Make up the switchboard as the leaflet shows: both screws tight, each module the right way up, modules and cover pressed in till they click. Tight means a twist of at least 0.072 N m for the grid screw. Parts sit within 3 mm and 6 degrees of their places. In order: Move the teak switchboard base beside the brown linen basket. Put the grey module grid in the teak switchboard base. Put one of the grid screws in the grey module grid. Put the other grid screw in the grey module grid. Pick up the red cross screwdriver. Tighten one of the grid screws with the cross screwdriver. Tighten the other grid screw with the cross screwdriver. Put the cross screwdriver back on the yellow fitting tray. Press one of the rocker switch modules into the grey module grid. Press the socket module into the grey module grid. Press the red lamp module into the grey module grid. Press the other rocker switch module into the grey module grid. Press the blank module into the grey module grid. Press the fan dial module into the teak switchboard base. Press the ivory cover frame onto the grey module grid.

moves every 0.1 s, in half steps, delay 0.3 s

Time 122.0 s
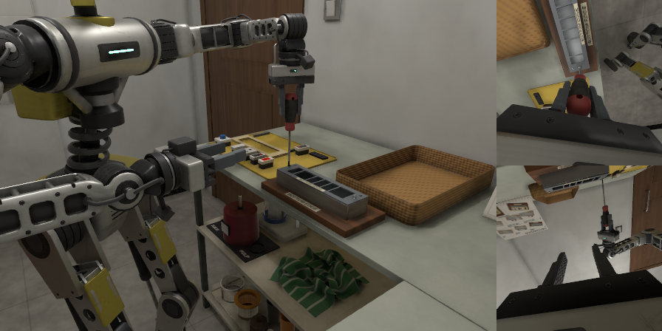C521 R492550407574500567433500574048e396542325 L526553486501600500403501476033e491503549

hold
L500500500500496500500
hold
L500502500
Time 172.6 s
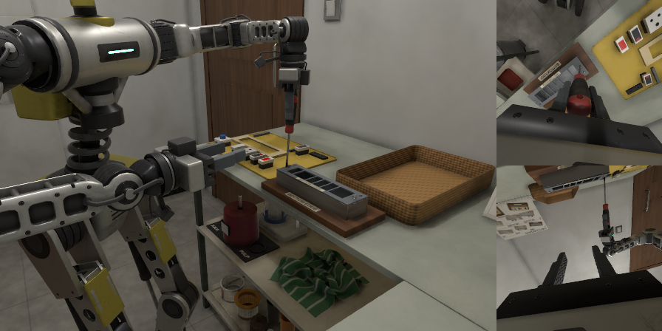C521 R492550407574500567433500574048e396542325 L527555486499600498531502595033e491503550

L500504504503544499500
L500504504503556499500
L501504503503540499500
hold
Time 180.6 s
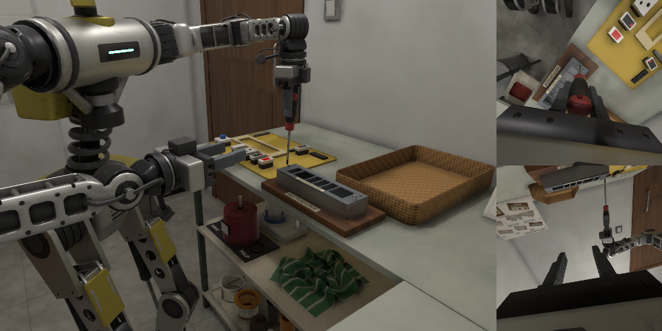C521 R492550407574500567433500574048e396542325 L527553487500600500539501592033e491502550

L502500501500380500500
L502500501500380500500e497492503
L502500501498378499500
L502498501498378499500
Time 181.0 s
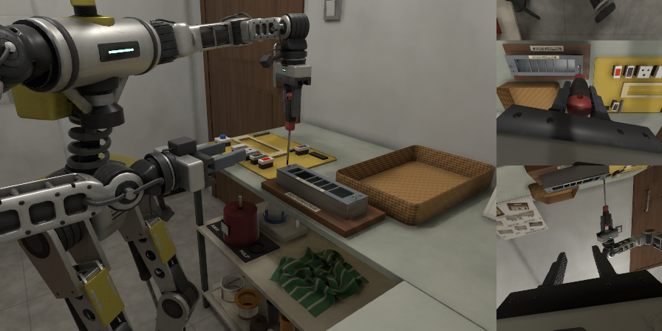C521 R492550407574500567433500574048e396542325 L527553487499600500454500589033e491502549

L503500499501380498500
L503500499499380497500
L504500501500380496500
L499500502500380500500
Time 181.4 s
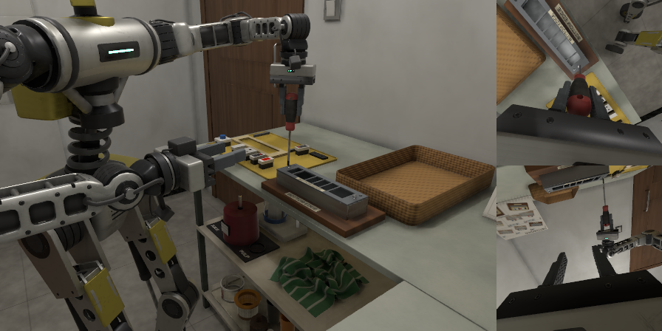C521 R492550407574500567433500574048e396542325 L527553488498600500402498518033e491501549

L497498501502388501500e501494498
L500498500502430501500
L500498500500474500500
hold
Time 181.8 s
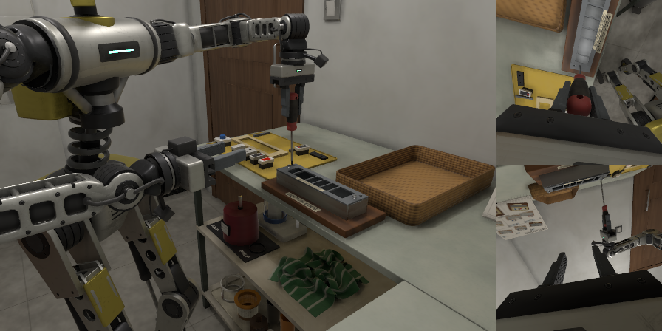C521 R492550407574500567433500574048e396542325 L527553488500600499424499435033e491502550

hold
L500510500500504500500
L500518500500512500500
L500512500500536500500
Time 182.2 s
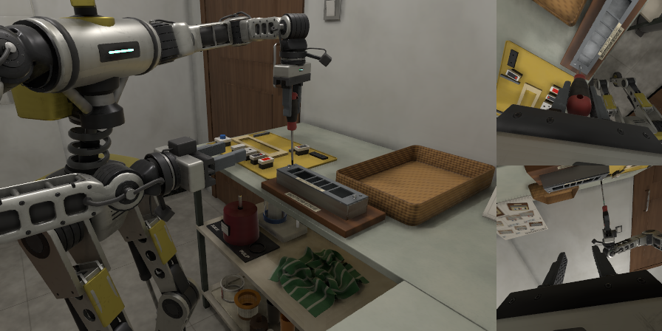C521 R492550407574500567433500574048e396542325 L527553488500600500439500421033e491501550

L501504498500560500500
L501504498500570500500
L501504498500572500500
L498504499499572502500
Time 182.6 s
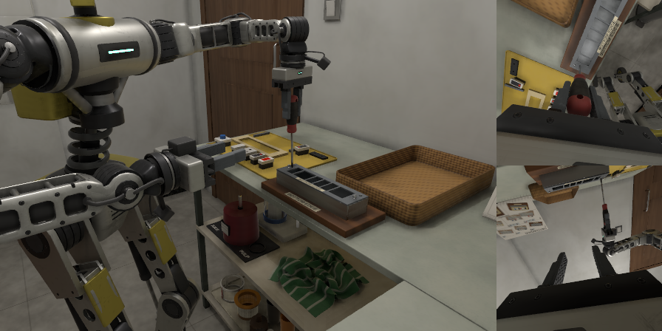C521 R492550407574500567433500574048e396542325 L527555488500600500426500433033e491502550

L498504499499572502500e501496498
L500504500499572502500
L498504499500574500500
L498504499500574500500
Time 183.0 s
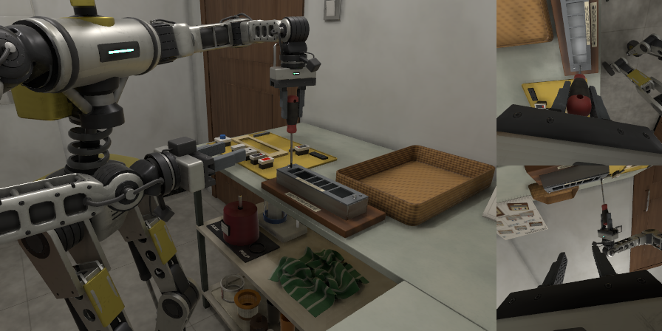C521 R492550407574500567433500574048e396542325 L527555487500600500402500480033e491502550

L498504499499572502500
L498504499501572503500
L498504499501572503500
L497504501501572503500
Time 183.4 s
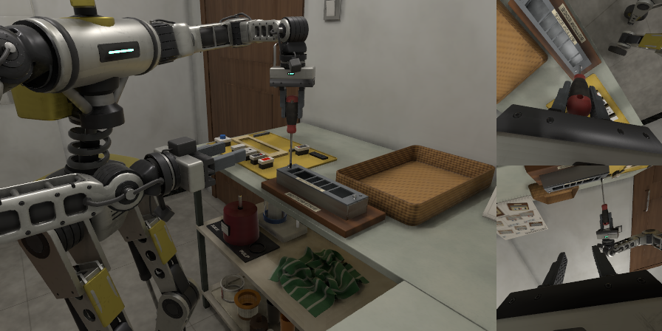C521 R492550407574500567433500574048e396542325 L527555487501600499404501527033e491502550

L497504501501572503500e500494500
L497504503502572501500
L495504502504572501500
L497504503504572501500
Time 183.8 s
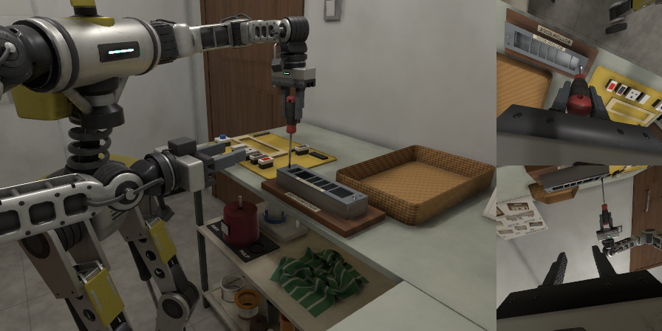C521 R492550407574500567433500574048e396542325 L528555487501600498435502576033e491503550

L499504504504572501500
L499504502503572499500
L499504502503572499500
L500504504503572499500
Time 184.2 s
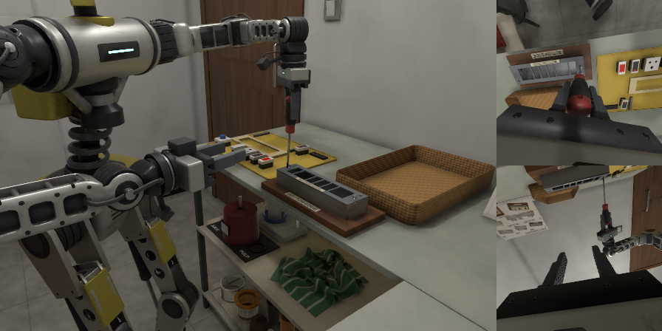C521 R492550407574500567433500574048e396542325 L527555486500600498484502599033e491502550

L500504504503572499500
L501504503503572499500e500494500
L501504503503566497500
L501504503503542497500
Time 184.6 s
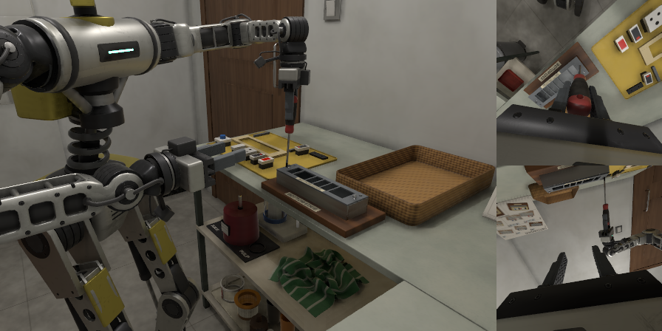C521 R492550407574500567433500574048e396542325 L527555486499600498536502593033e491503550

hold
hold
hold
L503496503503488499500
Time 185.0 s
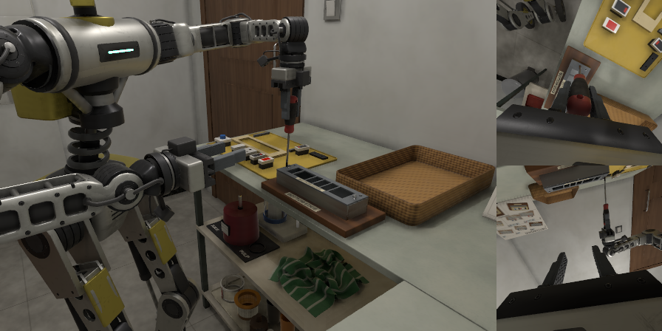C521 R492550407574500567433500574048e396542325 L526555487499600499569502573033e491502550

L503488503503470499500
L503488499500434500500
L501494498500400500500
L501500498500384500500
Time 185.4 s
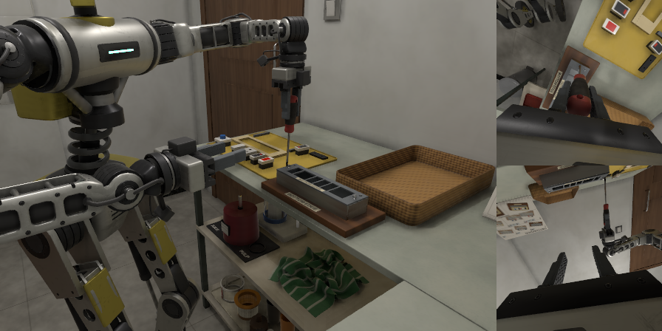C521 R492550407574500567433500574048e396542325 L527554487499600500564501577033e491502550

L502500501500380500500e501496498
L502500501500380500500
L502500501500380500500
L502500501500380500500
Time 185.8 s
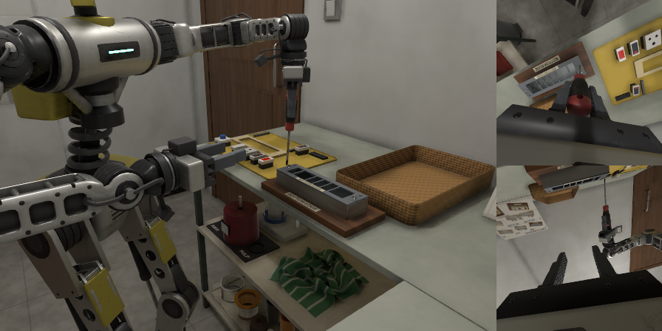C521 R492550407574500567433500574048e396542325 L527553487500600500496500600033e491502549

L502500501500380500500e497492501
L502500501500378500500
L502498501501378498500
L499500502501380498500
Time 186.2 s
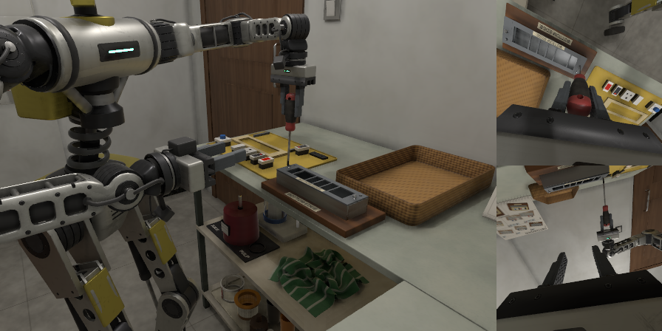C521 R492550407574500567433500574048e396542325 L527553487499600500419499559033e491502549

L499500502500380500500
L499500502499380502500
L499500502499388502500
L499500502502430501500e501492498
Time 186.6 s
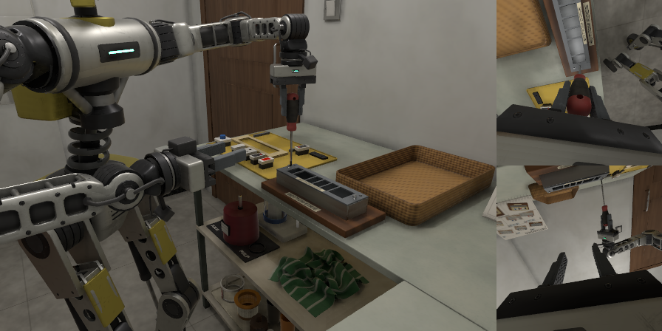C521 R492550407574500567433500574048e396542325 L527553487500600500404500473033e491501550

L500498500502474501500
L501498498500496500500
hold
R501500503 L500496500
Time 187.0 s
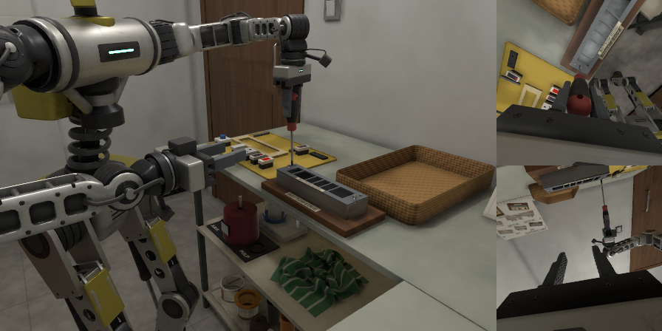C521 R492550407574500567433500574048e396542325 L527553488499600500439500421033e491501550

R509500516 L501480498500502500500
R517500533 L504460491500506500500
R528500554 L516452465500516500500
R539500571 L526456444500524500500
